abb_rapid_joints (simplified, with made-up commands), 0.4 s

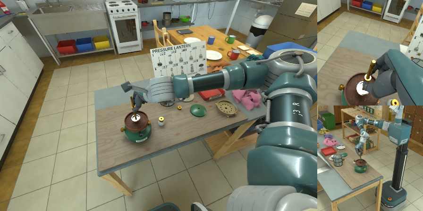R joints 101 54 -109 126 -131 53 -77, 510 -54 208, 5 42 -91, 100 -9 1, 3, tips 15 32 124, 16 57 124, 7 44 63, -10 41 57, -22 41 52. Torso joints 710. Base. Head -20 48. Camera 127 -31 630, 63 -23 -74, -34 -94 0
MoveAbsJ [100.7,53.6,-108.6,126.0,-131.0,52.9,-77.3], v10, fine, tool0;
g_MoveTo 3.4;
Set_thumb [14.6,32.1,123.8];
Set_index [16.3,56.9,124.4];
Set_middle [6.9,44.1,63.2];
Set_ring [-9.6,41.1,57.3];
Set_little [-21.5,40.5,51.6];
Set_torso [709.9];
Set_base [0.0,0.0,0.0];
Set_head [-19.9,47.9];

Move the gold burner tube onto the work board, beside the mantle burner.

MoveAbsJ [114.6,53.8,-104.6,124.8,-110.7,57.7,-86.3], v300, fine, tool0;
g_MoveTo 0.0;
Set_thumb [17.0,45.3,119.8];
Set_index [17.7,47.7,121.3];
Set_middle [6.9,44.6,62.4];
Set_ring [-10.5,42.3,56.1];
Set_little [-21.6,41.7,50.4];
Set_torso [706.7];
Set_base [0.0,-0.1,0.0];
